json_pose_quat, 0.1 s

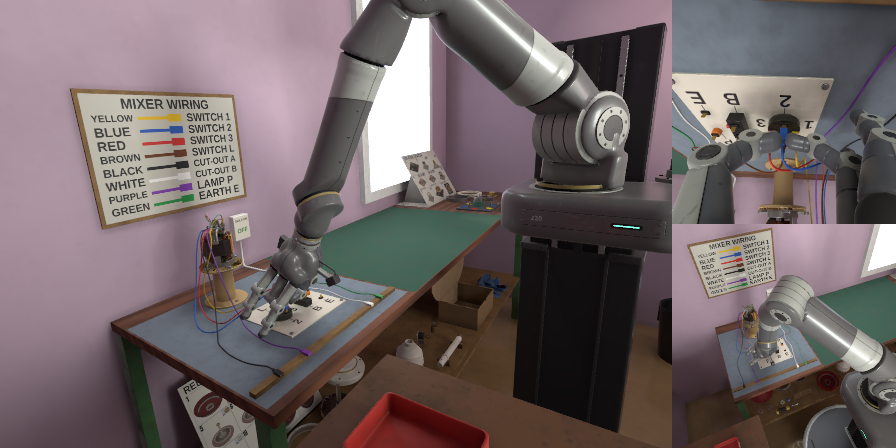R 370 -494 44, 2 -44 -90, 100 7 -1, 3, tips 0 -15 158, 30 94 176, 0 11 160, -30 94 176. Base. Camera 865 135 424, -71 -66 -25, -67 74 -7
{"arm": {"position": [0.370, -0.494, 0.044], "rotation": [0.163, 0.665, 0.712, -0.157], "gripper": 0.003, "thumb": [0.000, -0.015, 0.158], "index": [0.030, 0.094, 0.176], "middle": [0.000, 0.011, 0.160], "ring": [-0.030, 0.094, 0.176]}, "base": [0.000, 0.000, 0.000]}

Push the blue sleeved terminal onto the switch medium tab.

{"arm": {"position": [0.371, -0.494, 0.045], "rotation": [0.128, 0.672, 0.719, -0.123], "gripper": 0.000, "thumb": [0.000, -0.006, 0.153], "middle": [0.000, 0.000, 0.154]}}
